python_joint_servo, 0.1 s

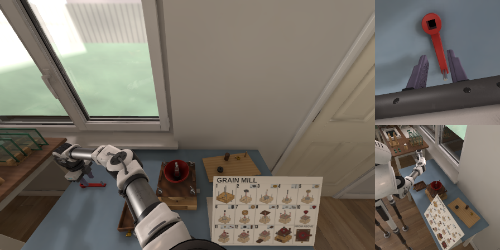R joints -43 84 -101 43 -86 78 -13, 539 617 60, -1 0 -100, 99 16 -1, 34. Torso joints 678. Base. Camera 255 17 725, 79 15 -60, 18 -98 0
arm.servo_j([-0.744, 1.466, -1.759, 0.750, -1.498, 1.369, -0.234])
arm.gripper.move(0.034)
torso.move(0.678)
base.move(0.000, 0.000, 0.000)

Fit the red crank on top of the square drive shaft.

arm.servo_j([-0.800, 1.450, -1.752, 0.648, -1.494, 1.361, -0.294])
